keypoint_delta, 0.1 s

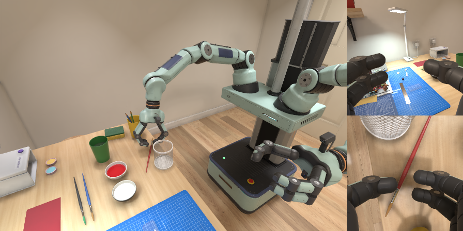R -111 552 652, -10 96 -28, -92 -19 -33, 22, tips 0 -23 158, 15 21 160, -15 21 160. L 214 328 297, -98 -5 -17, -17 4 98, 57, tips 0 40 166, 15 -39 167, -15 -40 167. Camera 582, 0 52 86, 100 0 0

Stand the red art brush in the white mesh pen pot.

R499501501507500499497500498t500500500i500500500m500500500 L500500500499500504501500495t500500499i500500500m500500500
